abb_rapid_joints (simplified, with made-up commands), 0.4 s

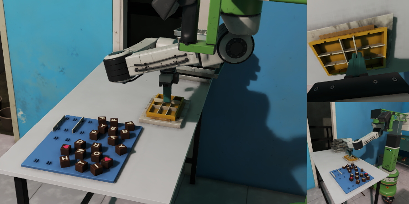R joints -14 74 100 113 -74 -86 79, 579 -269 57, -5 0 -100, -1 -100 0, 2. Torso joints 388. Base. Camera 289 1256 811, 20 -87 -45, -97 -24 4
MoveAbsJ [-13.5,73.5,100.5,112.8,-73.5,-86.5,79.5], v10, fine, tool0;
g_MoveTo 1.6;
Set_torso [387.5];
Set_base [0.0,0.0,0.0];

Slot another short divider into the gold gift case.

MoveAbsJ [-12.7,73.2,101.6,113.2,-70.8,-86.5,77.8], v30, fine, tool0;
g_MoveTo 0.4;
Set_base [-0.1,0.0,0.0];
